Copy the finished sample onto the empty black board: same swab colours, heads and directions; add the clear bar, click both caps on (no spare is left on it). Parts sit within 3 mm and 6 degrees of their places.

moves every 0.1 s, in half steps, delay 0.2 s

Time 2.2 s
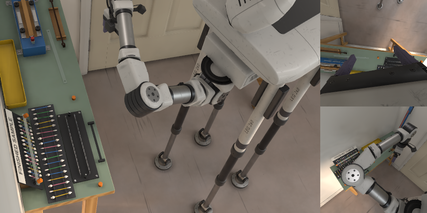C557 R511857540500600500561500421110e531818454

hold
R495502491500502500500
R487506478498504499500
R472514452496508499500
R457520424494512498500
R445524407493514497500
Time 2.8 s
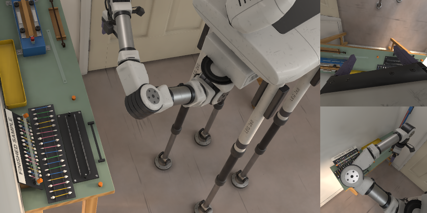C557 R509857537500600499559499420110e532819453

R443526401491514496500
R442528403490514498500e525522460
R444526404492516499500e536498465
R443526401493516497500e534494470
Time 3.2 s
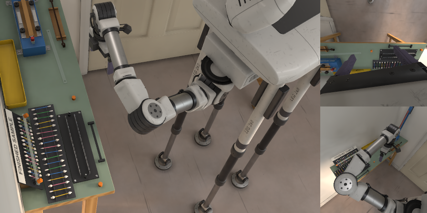C557 R498863518502600494551494414110e535826444

R443524401493514497500
R442526403491514496500
R444528404491516496500e519494486
R444528404493516497500e517490490
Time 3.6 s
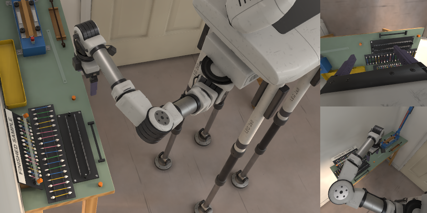C557 R485868496504599488540487409110e541828437

R442524403493514497500e509500493
R451522418493512497500
R465516443494510498500
R482508471
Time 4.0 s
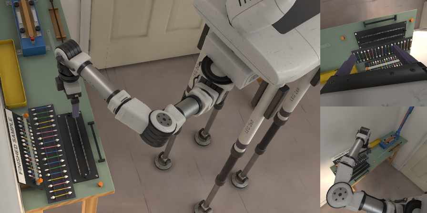C557 R474874477506598482530481406110e543828435

R491502490
hold
hold
hold
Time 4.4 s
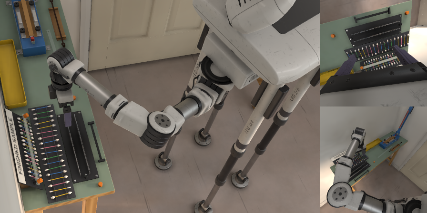C557 R471875473506598481528480406110e543829435

hold
R494512500498500499460
R487528501497500497460
R473552504495502496460
R462572504493502497460
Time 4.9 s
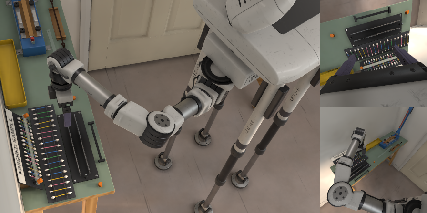C557 R470877473506598480528479406108e541830436

R457584504490502498460
R457584504488502497460
R457582506488502497460
R457580504490500498460
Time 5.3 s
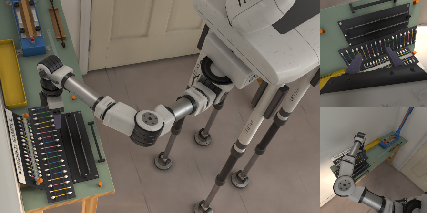C557 R463891474508596475526473407063e535835439

R466564504492500499468
R480542503
R490518503498502499500
hold
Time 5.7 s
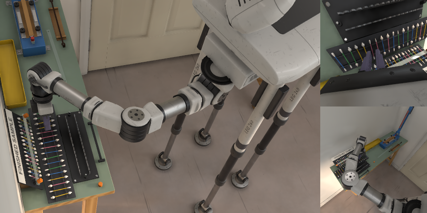C557 R455906475510594468525467409010e526843447

hold
hold
R502512494
R504526491497500501500
R504528491
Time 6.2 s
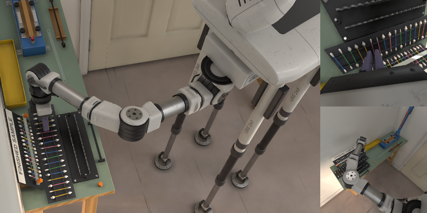C557 R454907475510594468524466409010e526844448

R502520494
hold
hold
hold
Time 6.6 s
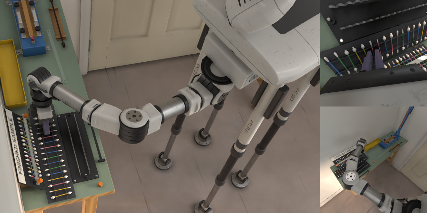C557 R455912473510594467524465409010e526845447

R500500500500500500490
hold
hold
hold
R500492500
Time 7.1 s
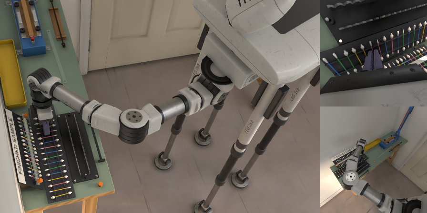C557 R455912473510594467524465409002e526846447

R500480500
R503470497
R510466491
R528472473500498500500
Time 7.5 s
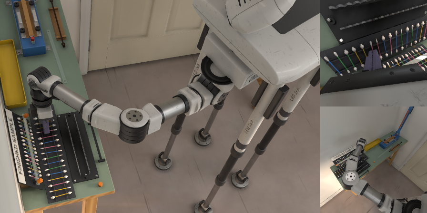C557 R455910473510594467524465409001e527845447

R554482446
R573492426
R580496418500498500500
R580500418
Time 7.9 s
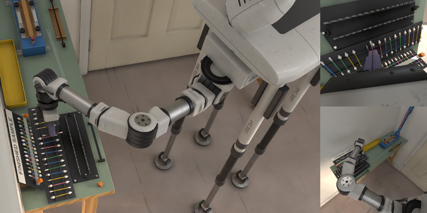C557 R463905465510594467525465410001e532841441

R580500420500498500500
R580500420e592494444
R580500420500498500500e594498449
R568506433
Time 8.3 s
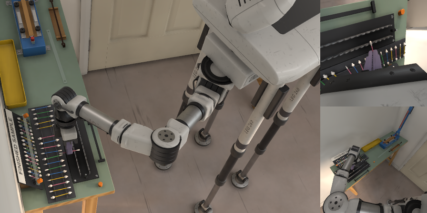C557 R481904447509594467526466410001e555837424

R547514454
R522514477
R507510492
hold
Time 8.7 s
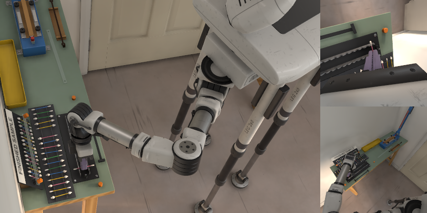C557 R491907436510594467527466410001e567838418

R500500500
hold
R500506500
R500516500
R500522500
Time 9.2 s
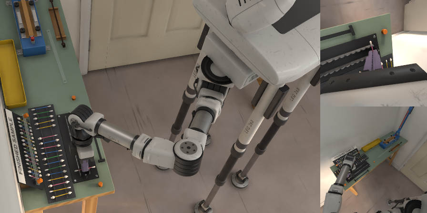C557 R492907436510594467527466410001e567838418

R500520500
R500514500
hold
R500502500500500500510
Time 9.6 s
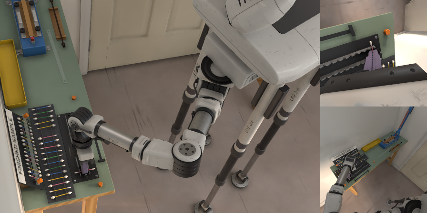C557 R492911436510594467527466410001e566840418

R500502500500500500507
hold
R500500500
hold
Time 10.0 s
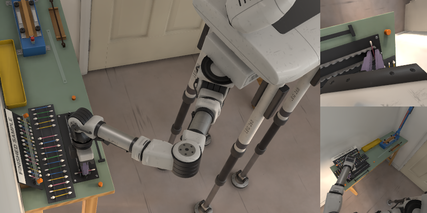C557 R492911436510594467527466410009e566840418

hold
R499492502
R498480506
R493472508
R488472504
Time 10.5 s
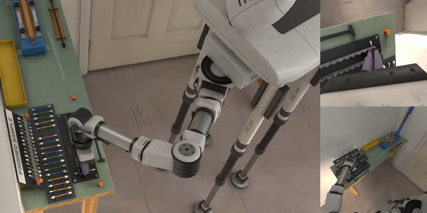C557 R492911436510594467527466410006e566840418

R466476499500500500504
R436484493
R411492490
R403498489
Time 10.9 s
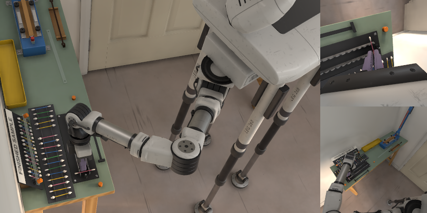C557 R487905437510594467527466410006e561838421

R418506490
R447514494
R474518496
hold
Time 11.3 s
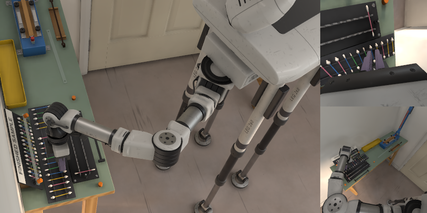C557 R471905435511594467527466410010e550840426

hold
R500500500
hold
R501506498
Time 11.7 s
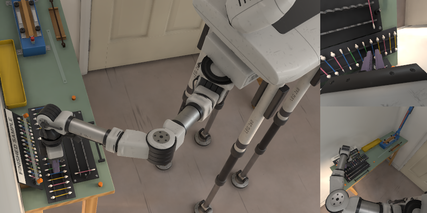C557 R467907435510594467527465410010e547841428

R502520494
R504526491
R502524490
R502514494
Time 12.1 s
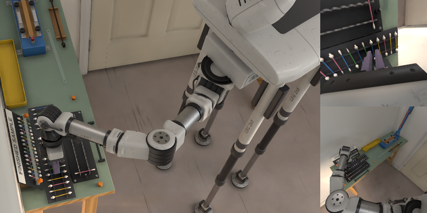C557 R468910434510594467527465410010e547843427

R501506498
hold
R500500500500500500490
hold
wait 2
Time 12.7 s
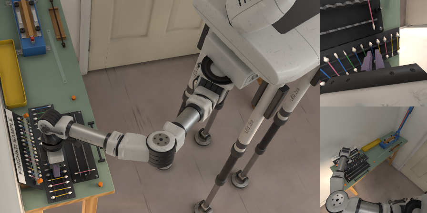C557 R468912433510594467527465410010e548844427

hold
hold
R500498500
R500486500
R500474500
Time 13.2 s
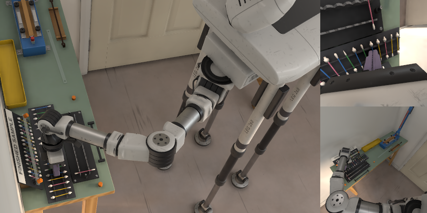C557 R468912433510594467527465410001e548844427

R506468502
R517472507
R544478514
R573484521e555488470
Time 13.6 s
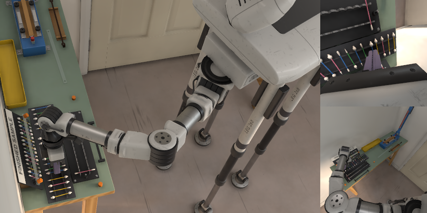C557 R469906433510594467527465410001e549840426

R591494526e567488467
R588502527e563490472
R565510520
R539516511
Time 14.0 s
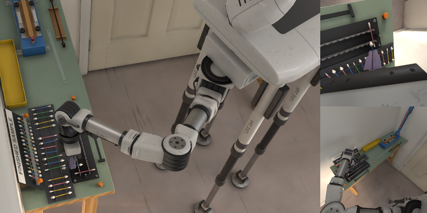C557 R483904437509594467527465410001e558838422

R516514504
R506506502
hold
hold
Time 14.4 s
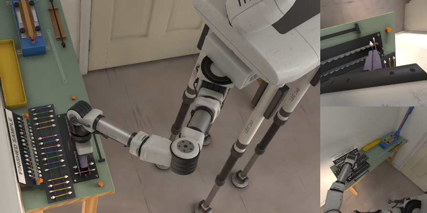C557 R490907440510594467527465410001e565838419

R500512500
R500522500
R502524501
R500518500
R500510500
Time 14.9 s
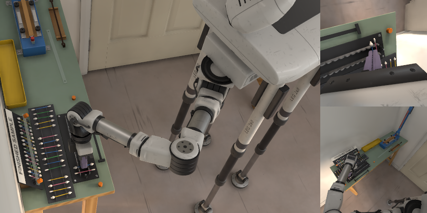C557 R491909440510594467527465410001e564839419

R500504500500500500510
R500502500500500500507
hold
hold
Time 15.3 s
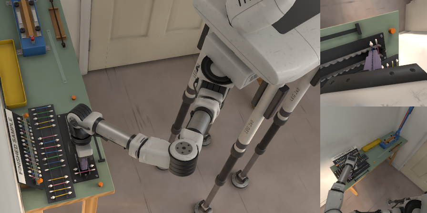C557 R491911440510594467527465410001e564840419

hold
hold
R500498500
R499486504
R497474507
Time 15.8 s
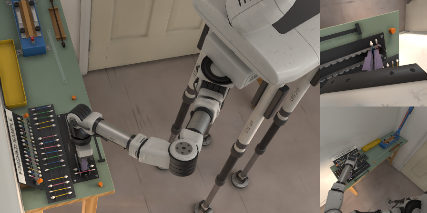C557 R491911440510594467527466410006e564840419

R492470503
R483472495500500500504
R455480478
R431488463
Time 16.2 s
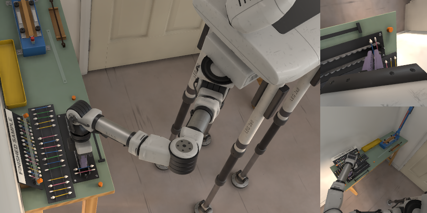C557 R489907440510594467527466410006e564838419

R415496455
R416502457500500500500
R437510468
R464516481
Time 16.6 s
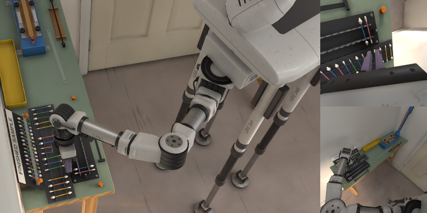C557 R475904433510594467527466410010e556838423

R486514492
hold
hold
hold
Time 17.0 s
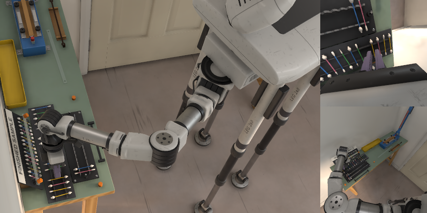C557 R469907430510594467527466410010e549841426

R500514494
R502526490
R504528489
R503520493
hold
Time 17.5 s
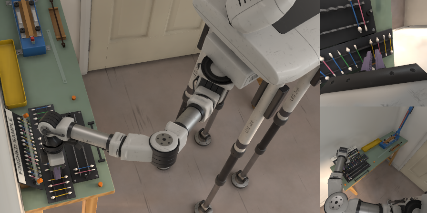C557 R469909429510594467527465410010e550842426

hold
hold
R500500500500500500490
hold
hold
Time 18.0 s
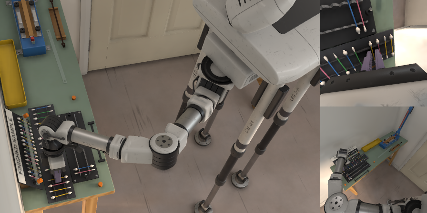C557 R469912428510594467527465410010e550843425

hold
hold
hold
R500492500
R500480500
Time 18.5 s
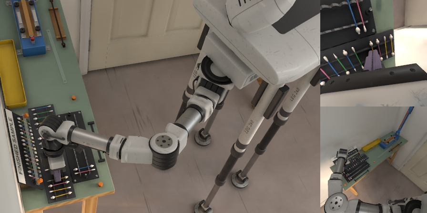C557 R469912428510594467527465410001e550844425

R503470503
R510468508
R526474521
R553482541e535488482
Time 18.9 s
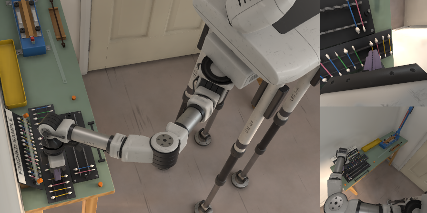C557 R469909428510594467527465410001e550842425

R573490555
R581498561
R570506552
R546514536
